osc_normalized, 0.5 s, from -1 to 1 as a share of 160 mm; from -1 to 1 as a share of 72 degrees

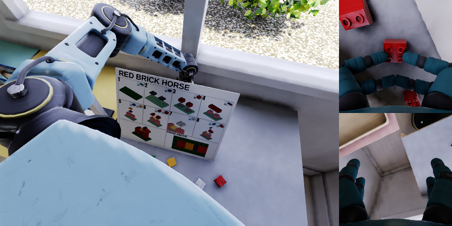R 259 -440 394, 0 0 -100, 0 100 0, 112, tips 19 -66 131, 19 66 131, -19 66 131, -19 -66 131. L 496 286 12, 0 0 -100, -98 20 0, 20, tips 19 17 109, 19 -19 110, -19 -6 101, -19 6 101. Base. Head 40 60. Camera 103 42 672, 38 32 -87, 64 -77 0

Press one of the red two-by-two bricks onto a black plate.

[0.000, 0.000, 0.000, 0.000, 0.000, 0.000, -1.00, 0.000, 0.000, 0.000, 0.000, 0.000, 0.000, 0.000, 0.000, 0.000, 0.000, 0.000, 0.000, -0.014, -0.010, 0.172, 0.000, 0.000, 0.000, 0.92, 0.000, 0.000, 0.000, 0.000, 0.000, 0.000, 0.000, 0.000, 0.000, 0.000, 0.000, 0.000, 0.000, 0.000, 0.000, 0.000, 0.000]
